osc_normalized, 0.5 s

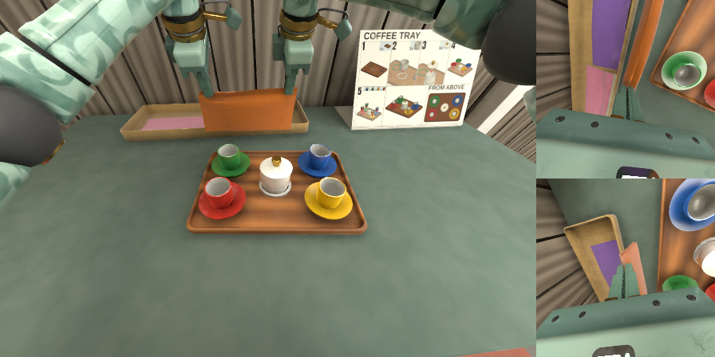R 740 -106 180, 33 -1 -94, -94 0 -33, 2. L 738 93 182, 35 -1 -94, -94 -1 -35, 2. Base. Head -6 46. Camera 271 -8 344, 69 -7 -72, -10 -100 0

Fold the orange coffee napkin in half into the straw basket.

[0.235, -0.001, -0.022, -0.002, -0.278, 0.001, 0.93, 0.236, -0.002, -0.021, -0.010, -0.284, -0.001, 0.94, 0.000, -0.002, 0.000, 0.000, 0.000]
